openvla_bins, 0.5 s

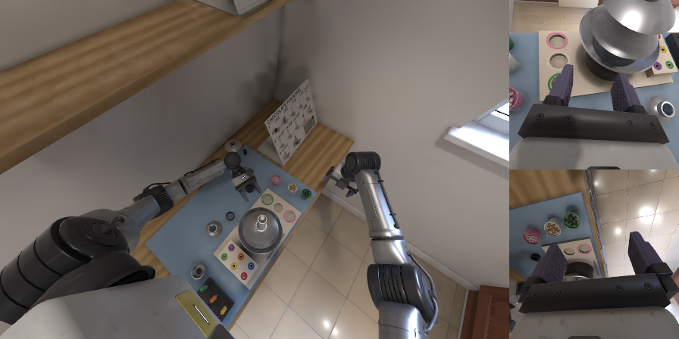R 335 61 683, 0 47 88, 77 57 -30, 94. L -10 110 751, 53 85 6, -81 52 -28, 58. Base. Camera 1663, 0 -47 -88

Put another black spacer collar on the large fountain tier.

128 128 128 128 128 128 255 118 108 201 128 107 90 157 128 128 128
